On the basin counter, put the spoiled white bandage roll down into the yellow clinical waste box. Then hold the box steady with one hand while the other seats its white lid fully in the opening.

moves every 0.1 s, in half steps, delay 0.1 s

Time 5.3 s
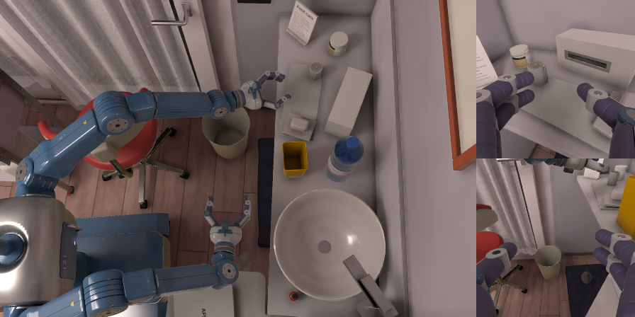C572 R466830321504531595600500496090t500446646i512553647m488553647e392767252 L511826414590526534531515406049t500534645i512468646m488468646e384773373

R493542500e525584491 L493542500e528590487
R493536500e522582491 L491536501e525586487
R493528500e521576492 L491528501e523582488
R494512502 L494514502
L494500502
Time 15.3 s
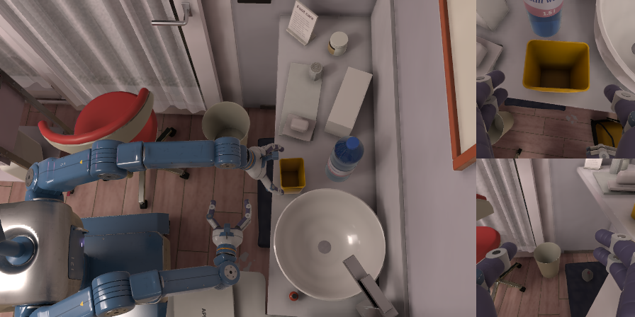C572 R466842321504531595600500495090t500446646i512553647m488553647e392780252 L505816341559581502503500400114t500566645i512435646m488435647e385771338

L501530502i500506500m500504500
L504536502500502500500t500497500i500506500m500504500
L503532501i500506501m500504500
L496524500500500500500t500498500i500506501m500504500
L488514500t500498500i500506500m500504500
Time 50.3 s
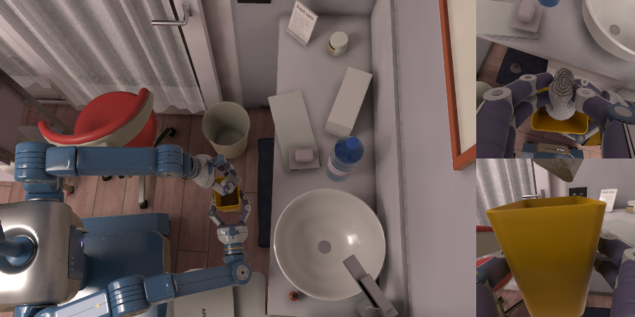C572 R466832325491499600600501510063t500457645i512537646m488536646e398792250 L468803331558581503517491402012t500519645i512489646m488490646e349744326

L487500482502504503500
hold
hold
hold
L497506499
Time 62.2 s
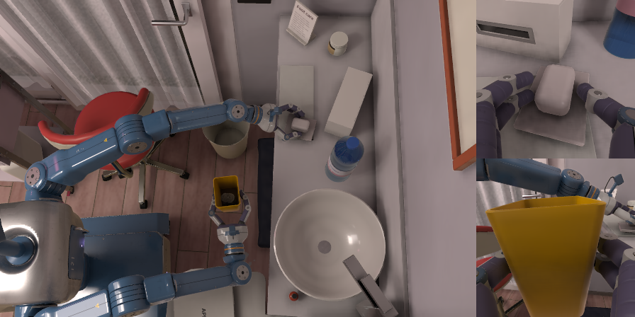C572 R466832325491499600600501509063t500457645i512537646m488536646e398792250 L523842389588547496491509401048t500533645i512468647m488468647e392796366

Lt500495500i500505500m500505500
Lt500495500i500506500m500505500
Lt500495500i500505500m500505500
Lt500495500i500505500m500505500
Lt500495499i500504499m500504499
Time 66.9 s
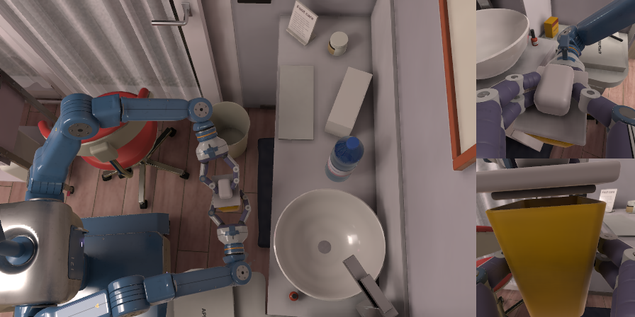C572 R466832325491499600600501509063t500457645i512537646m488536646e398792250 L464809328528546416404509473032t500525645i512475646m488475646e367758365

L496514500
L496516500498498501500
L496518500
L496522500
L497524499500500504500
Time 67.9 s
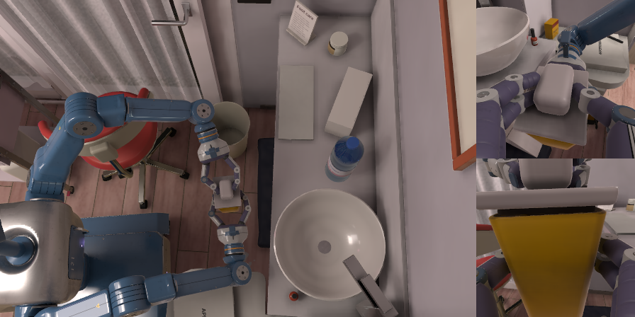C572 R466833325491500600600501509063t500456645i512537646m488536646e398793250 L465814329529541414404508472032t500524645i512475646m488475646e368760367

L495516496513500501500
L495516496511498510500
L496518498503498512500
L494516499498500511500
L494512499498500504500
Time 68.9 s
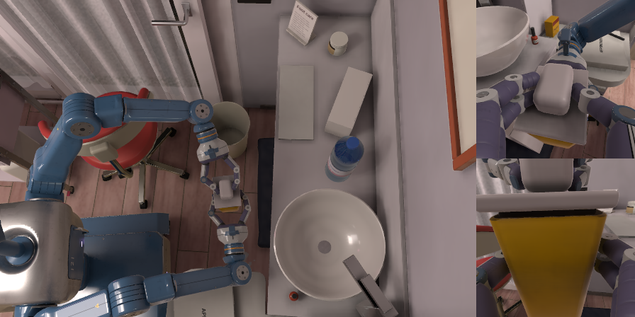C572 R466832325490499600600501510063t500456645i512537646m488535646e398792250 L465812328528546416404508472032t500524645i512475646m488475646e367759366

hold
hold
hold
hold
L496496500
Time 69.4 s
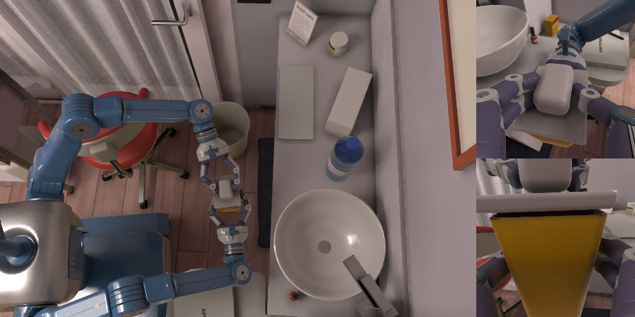C572 R466831325491499600600501509063t500456645i512537646m488536646e398792250 L464811328528547416404508473032t500524645i512475646m488475646e367759365

hold
L496492500
L496486500
L497482499503500501500
L500478500504500502500
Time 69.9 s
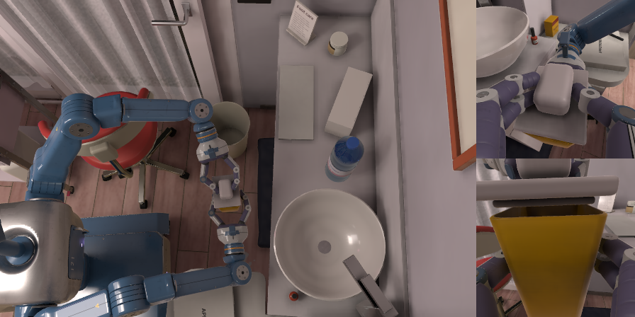C572 R466832325491499600600501509063t500456645i512537646m488536646e398792250 L464810328528547416404508473032t500524645i512475646m488475646e367758365

L500482500504498502500
hold
hold
hold
L496506500
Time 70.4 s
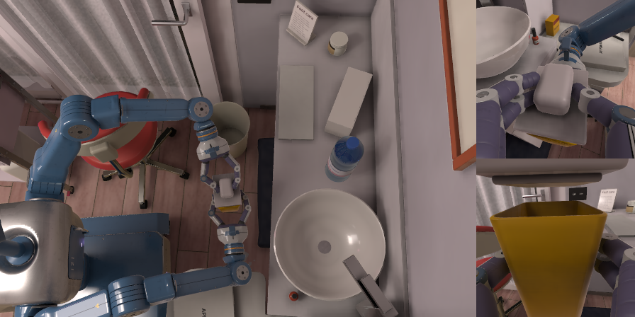C572 R466832325491499600600501509063t500456645i512537646m488536646e398792250 L465807328528549417404508472032t500524645i512475646m488475646e367758364

L494514499
L494518499
L496518500
L494516502500500500500
L494514502
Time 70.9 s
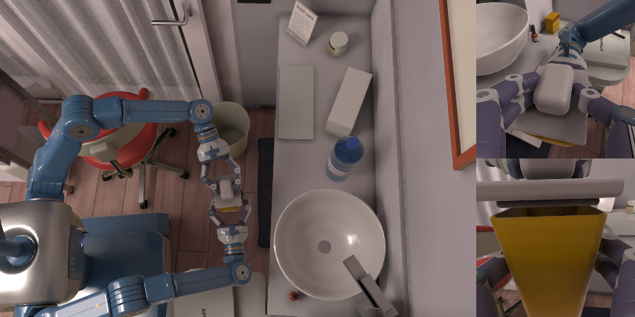C572 R466832325491499600600501509063t500456645i512537646m488536646e398792250 L465811328528549417404508472032t500524645i512475646m488475646e367759364

L496514500
L496516500
L496518500500500504500
L494520502
L493518500498500501500
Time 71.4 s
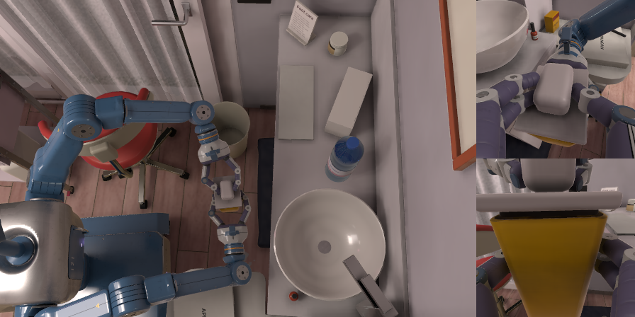C572 R466833325491499600600502509063t500456645i512537646m488536646e398793250 L465814328527548417404507472032t500524645i512475646m488475646e368760365

L494516499498500497500
L494514499502500496500
L494514499508500497500
L493514497508500502500
L494514499508500505500
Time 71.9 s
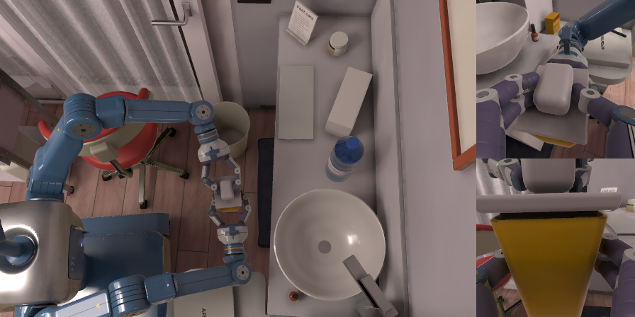C572 R466833325491499600600501509063t500456645i512538646m488536646e398793250 L465814328529547417404509472032t500524645i512475646m488475646e368759365

L494516499503500508500
L494516499498500508500
L494516499499500503500
hold
L493516497503500501500
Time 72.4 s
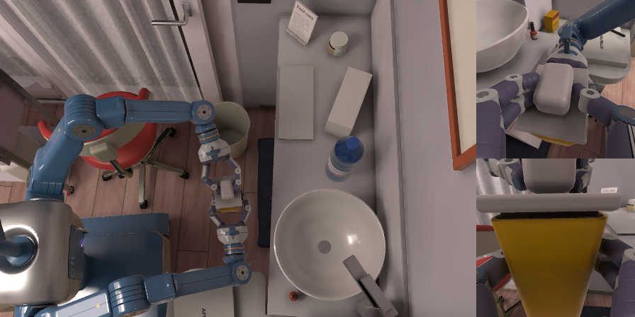C572 R466833325491499600600502510063t500456645i512538646m488535646e398793250 L465814329528548417404507473032t500524645i512475646m488475646e368760365

hold
hold
L493518497507500503500
L493520497509500504500
L494522494511500502500
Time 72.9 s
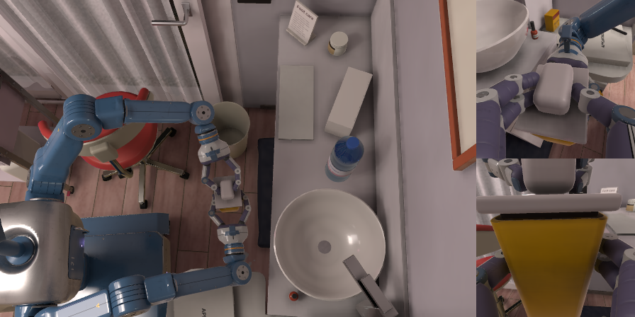C572 R466833325491499600600502509063t500456645i512538646m488536646e398793250 L465814328528550418404509473032t500524645i512474646m488475646e368759365

L494524494511500502500
L493526497
L494528499505500504500
L494526499502500503500
L493520500499500503500
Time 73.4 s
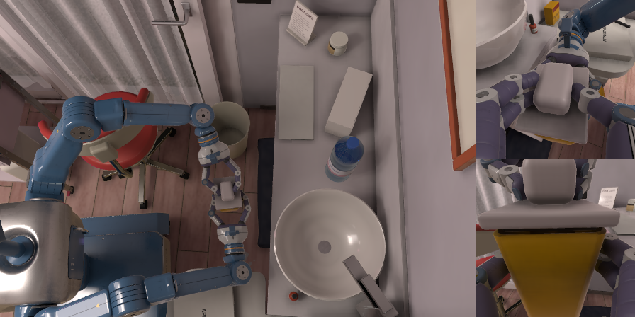C572 R466833325490500600600502510064t500455646i512538646m488536646e398793251 L465816328528553420404509473032t500524645i512474646m488475646e368759363

L493514500
L494510499499500503500
L494506499
L494504499
hold
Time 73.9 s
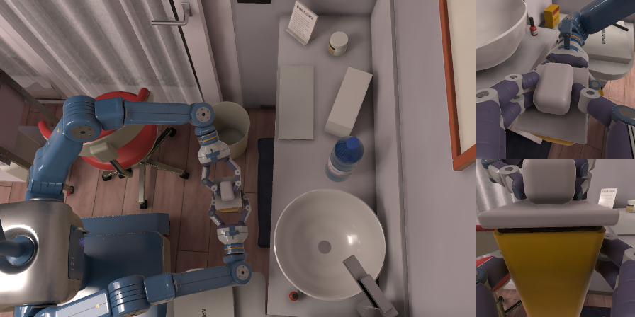C572 R466832325491499600600501509064t500455646i512538646m488536646e398793250 L465815328528551419404509473032t500524645i512474646m488475646e368759364

hold
hold
L494502499
L494496499
hold
hold
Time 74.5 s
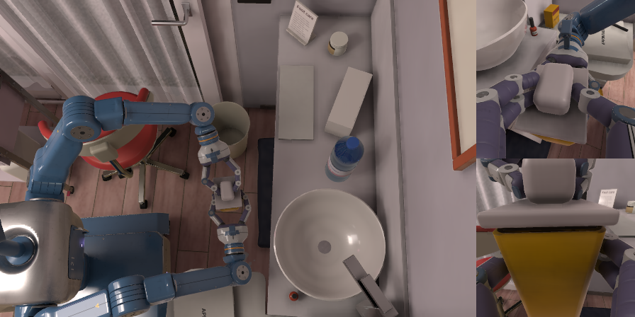C572 R466832325491499600600501509064t500455646i512538646m488536646e398792250 L465814328527552419404508473032t500524645i512475646m488475646e368759363

hold
L496498500t500486496i500512497m500511497
L496496500t500501500i500501500m500501500
L496494500t500502500i500498500m500498500
L496494500t500504500i500496500m500496500
L496488500t500510500i500489500m500489500
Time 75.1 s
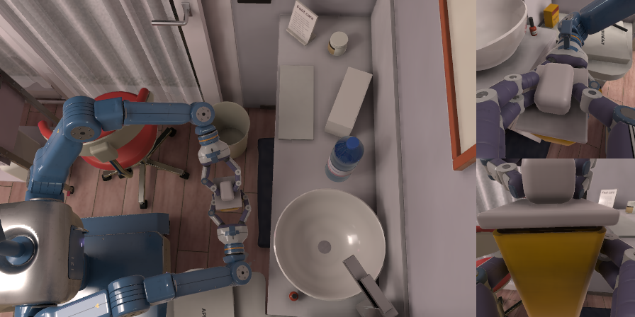C572 R466832325491499600600501509064t500455646i512538646m488536646e398792250 L465814328527552419404508473037t500527645i512473647m488473647e368759363

L496480500t500525500i500477500m500477500
L494466499t500524500i500478500m500478500
L497456499t500516500
L500450500t500506500
L504452502
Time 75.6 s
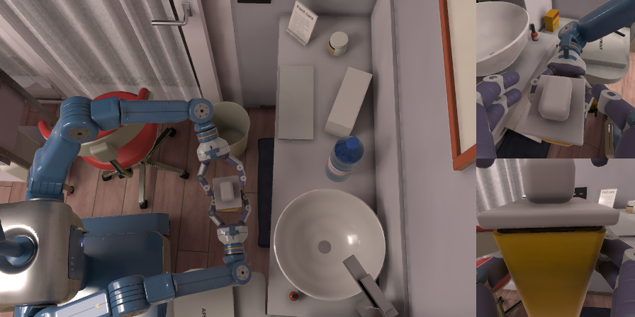C572 R466832325491499600600501509064t500455646i512538646m488536646e398792250 L465806328527553419404508473084t500551645i512450647m488450647e367757362

R498496504500502500500 L513460506503492501500
R503494508500506500500 L524474511506482501500
R511492514500510500500 L531486516506476501500
R522490519499516498500 L538492519507474503500
R535488525499522498500 L542496521509472504500
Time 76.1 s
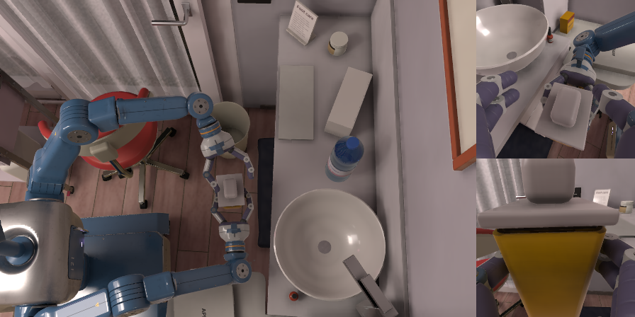C572 R469831328496499600600501504064t500455646i512538646m488536646e398793251 L472799331536556425408508461086t500552646i512449647m488449647e367757360

R544486529499526498500 L542498521509472504500
R549488528499530498500 L541498519507472503500
R552488526499534498500 L540498518507472503500
R555492524497536499500 L541498519508472505500
R554494522497536499500 L541498519508472505500
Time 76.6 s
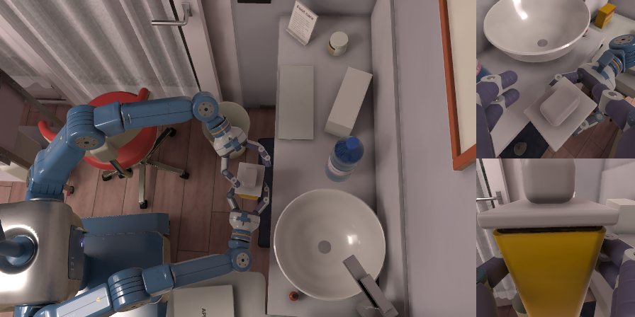C572 R487829336525501597597499475064t500455646i512538646m488536646e397796256 L487799337552563442422508438086t500552646i512449647m488449647e373760356

R550498516499536498500 L540504518508472505500
R547500511499534498500 L538506519508472505500
R538502507500530500500 L534510516506474506500
R526502500500526500500 L528512515506476506500
R511500498499518498500 L518512510505482504500
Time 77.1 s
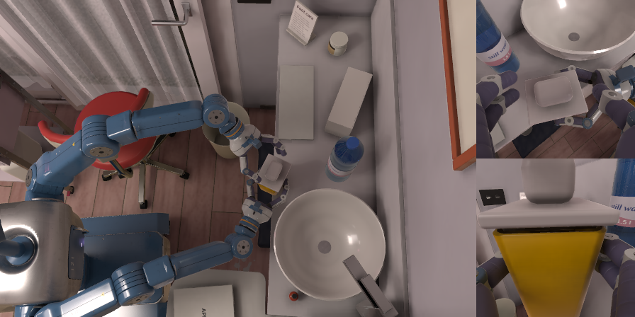C572 R502830339549502587587499451064t500455646i512538646m488536646e397802259 L498801342559569458436508423086t500552646i512449647m488449647e379766353

R498498497499510498500 L503508505503488501500
R487496494500506500500
L487502499500498500500
R475496494
L485504498
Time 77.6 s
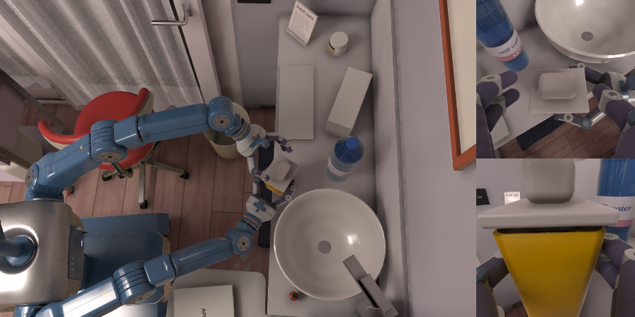C572 R506830339556503583583498444064t500455646i512538646m488536646e398805260 L502802343560571464442508419086t500552646i512449647m488449647e383771352

hold
hold
hold
hold
R477500493 L486512497500498500500t500494500i500505500m500505500
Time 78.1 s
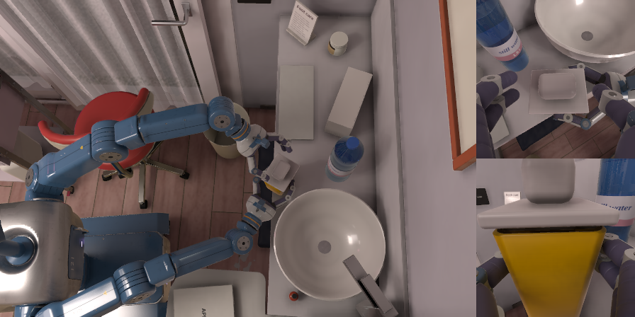C572 R506830339556503583583498444064t500455646i512538646m488536646e398805260 L502802343560571464442508419086t500552646i512449647m488449647e384771352

R477502493 L490522495
R475504494 L493532493502496499500m500505500
R478506495498498501500 L496538493i500505500m500505500
R476506496 L496538493500496500500i500505500m500505500
R476504492498500501500 L497538492t500504500i500505500m500505500
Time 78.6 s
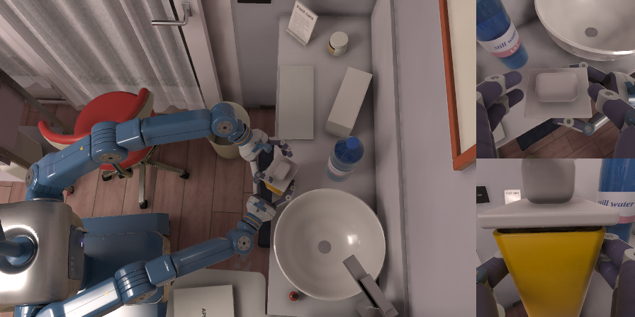C572 R506832339555504583583498445064t500455646i512538646m488536646e398807260 L504809343561572466444509418075t500546646i512454647m488455647e384771351

R474500493 L496532493500496500500i500505500m500505500
L494524494i500505500m500505500
L491514496i500505500m500505500
Li500505500m500505500
Li500505500m500505500
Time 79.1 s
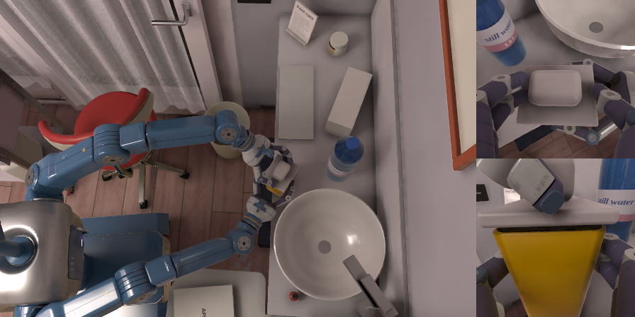C572 R506833339556504583583497444064t500455646i512538646m488536646e398807260 L505815342561572467446508417071t500550646i512461647m488462647e385773350

Li500505500m500505500
Li500505500m500505500
Li500500499m500505500
Lt500493500i500504499m500503499
Lt500482499i500512498m500511498
Lt500471496i500520496m500519495
Lt500470494i500522495m500522494
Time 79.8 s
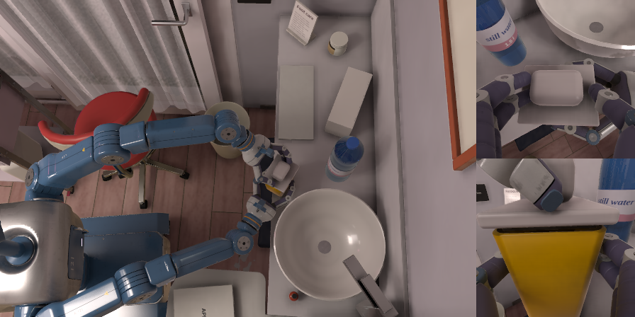C572 R506833339556504583583497444064t500455646i512538646m488536646e398807260 L505815342561572467446508417063t500547646i512465646m488467646e385773350

Lt500468494i500523495m500523494
L489500498498500501500
L489498498497500502500
L487498499
hold
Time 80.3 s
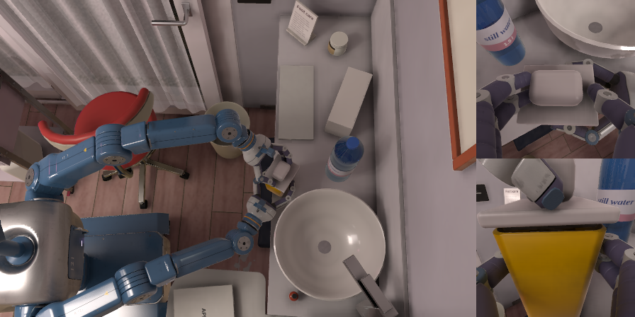C572 R506833339556504583583498444064t500455646i512538646m488536646e398807260 L506815342560572466445507416062t500546646i512466646m488468646e386774350

hold
hold
Lt500484498i500512498m500512498
Lt500501500i500501500m500501500
Rt500532493i500475495m500477495 Lt500507500i500496500m500496500
Lt500511500i500492500m500492500
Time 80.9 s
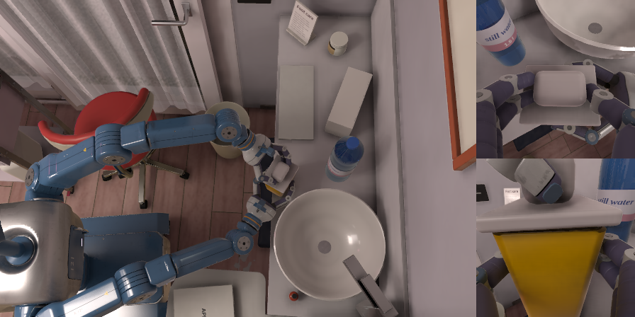C572 R506833339556504583583498444064t500455646i512538646m488536646e398807260 L505815342561572466445507416055t500542645i512469646m488470646e386774350

Lt500506500m500494500
Lt500499500i500492500m500492500
Lt500496500i500493500m500491500
hold
L488500500497500499500
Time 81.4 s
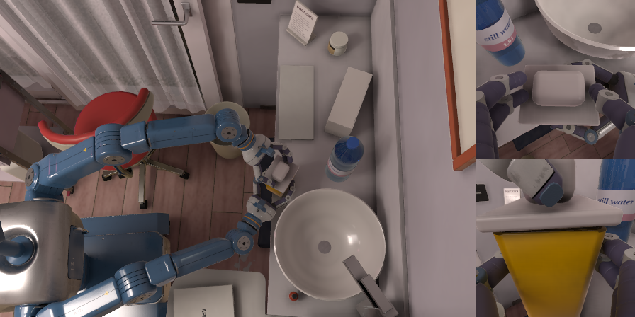C572 R506833339556504583583497444064t500456645i512538646m488536646e398807260 L505815341560572466445506416071t500547645i512458646m488459646e386774350

L489498502490498499500
L489498502490498499500t500499500
L488500500493500500500i500499501
Lm500500501
hold
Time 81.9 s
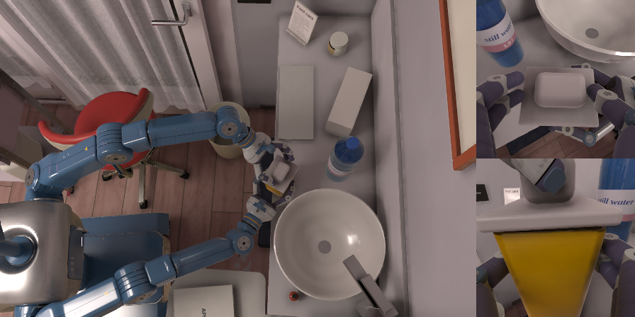C572 R506833339556504583583497444064t500456645i512538646m488536646e398807260 L506814342560570462446501416072t500545645i512456647m488456646e386775352

hold
Lt500495500i500505500m500505500
hold
Lt500495500m500505500
Lt500495500i500505500m500505500
Lt500501500i500505500m500505500
